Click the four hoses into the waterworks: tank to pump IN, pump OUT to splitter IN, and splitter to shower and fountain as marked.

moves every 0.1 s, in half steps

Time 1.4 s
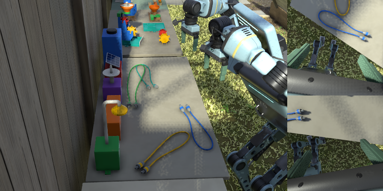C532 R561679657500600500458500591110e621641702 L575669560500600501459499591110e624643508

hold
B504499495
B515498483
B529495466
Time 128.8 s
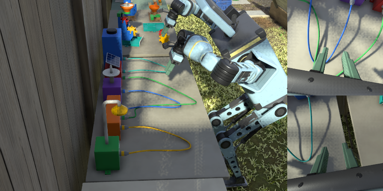C532 R530705764457590497494501600032e600681821 L528704628458591498495500600032e588668563

done
